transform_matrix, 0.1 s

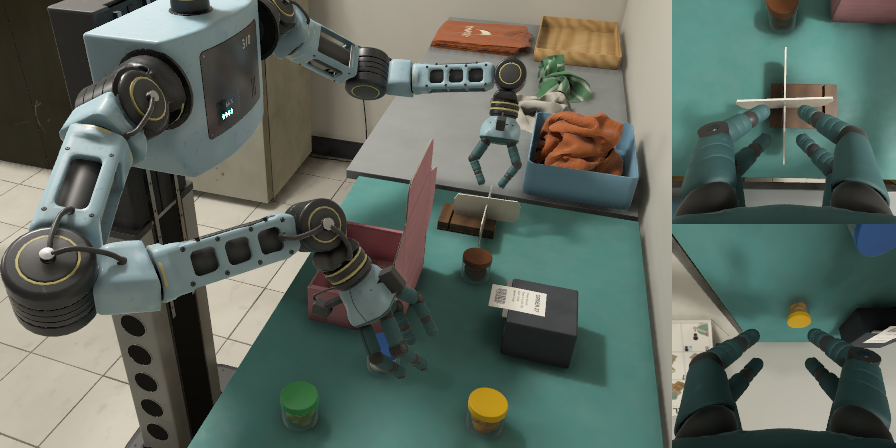R 499 -275 154, 64 0 -77, 0 100 0, 49, tips 19 -33 131, 19 32 131, -19 32 131, -19 -32 131. L 538 328 99, 0 -50 -86, -100 -1 0, 28, tips 19 22 131, 19 -22 131, -19 -22 131, -19 22 131. Base. Camera 595 -898 767, -26 79 -55, 95 32 0
right matrix: -0.768 -0.004 0.641 0.499 -0.003 1.000 0.003 -0.275 -0.641 0.000 -0.768 0.154; gripper: 0.049; thumb: 0.019 -0.033 0.131; index: 0.019 0.032 0.131; middle: -0.019 0.032 0.131; ring: -0.019 -0.032 0.131
left matrix: 0.006 -1.000 0.003 0.538 -0.864 -0.006 -0.503 0.328 0.503 0.001 -0.864 0.099; gripper: 0.028; thumb: 0.019 0.022 0.131; index: 0.019 -0.022 0.131; middle: -0.019 -0.022 0.131; ring: -0.019 0.022 0.131
base: 0.000 0.000 0.000

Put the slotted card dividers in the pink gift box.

right matrix: -0.768 -0.005 0.641 0.499 -0.003 1.000 0.003 -0.275 -0.641 0.000 -0.768 0.154; gripper: 0.050; index: 0.019 0.033 0.131; middle: -0.019 0.033 0.131; ring: -0.019 -0.033 0.131
left matrix: -0.007 -1.000 -0.001 0.538 -0.865 0.006 -0.501 0.329 0.501 -0.003 -0.865 0.096; middle: -0.019 -0.023 0.131; ring: -0.019 0.023 0.131
